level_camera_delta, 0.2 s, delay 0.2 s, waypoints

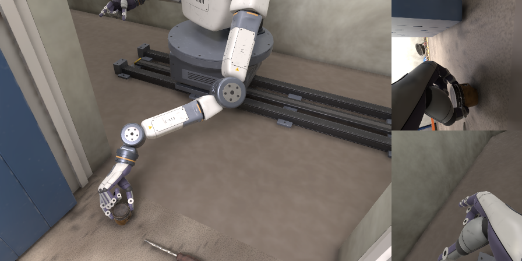R -379 455 1283, -27 43 -86, -96 -3 29, 72, tips 15 -12 123, 15 106 124, 6 44 75, -10 40 66, -22 39 60. L -215 712 438, 33 71 -62, 88 0 47, 27, tips 15 -18 124, 15 -74 125, 6 -44 67, -9 -40 59, -21 -39 54. Base. Camera 746, 0 67 74, 100 -1 0

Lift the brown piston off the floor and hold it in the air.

R502501492500500500485t500512502i500489502m500499501r500500500l500501501 L500490500499500500486t501480496i502522495m500500497r499499497l500500498 B500500500
